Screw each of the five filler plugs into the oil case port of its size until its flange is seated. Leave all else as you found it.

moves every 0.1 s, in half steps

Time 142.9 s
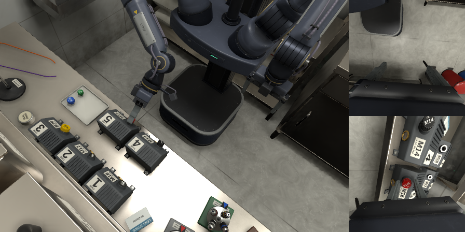C560 R477693353455571446487435426037e468616445 L588672365500600500576500436110e624562412

R504484516504494505500
R505468531510484511497
R487458550523470516500
R463458562537458520500
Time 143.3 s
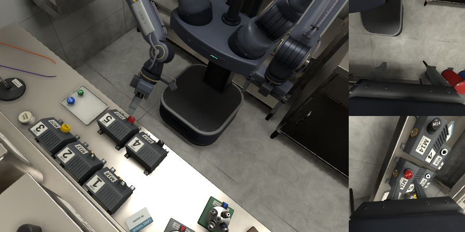C560 R476687361457573447506444417033e467609450 L588672365500600500576500436110e624562412

R446472559544452517500e498430559
R437486551547448514500e507436546
R432490544547446514500e499462541
R435496538545442510500
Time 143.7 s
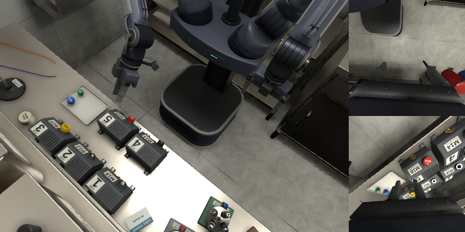C560 R463684371466585459544476413034e467597461 L588672365500600500576500436110e624561411

R436502537545440506500
R437504535543440502500
R436508534542434499500
R436512534540432498500e467554508
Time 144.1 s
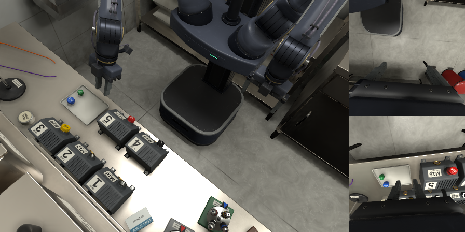C560 R449685378481595475579500439034e460602467 L588672365500600500576500436110e624562412

R428514534538428495500
R420520536537424492500
R416526536534424490500
R423532531526436488500
